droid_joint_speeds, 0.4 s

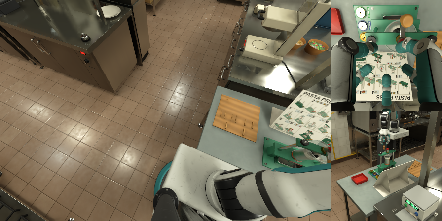R joints 53 30 77 1 74 -89, 430 -480 377, 0 3 -100, 81 59 1, 59, tips 0 -38 147, 36 -12 146, 22 30 147, -22 30 146, -36 -12 146. Torso joints 722. Base. Camera 1 211 890, 43 20 -88, 41 -91 0

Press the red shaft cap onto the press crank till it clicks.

[0.04, 0.09, -0.19, 0.00, 0.10, -0.04, 0.62, 0.000, 0.000, 0.000, 0.000, 0.000, 0.000, 0.000, 0.000, 0.000, 0.000, 0.000, 0.000, 0.000, 0.000, 0.000, 0.000, 0.000, 0.000, 0.000]
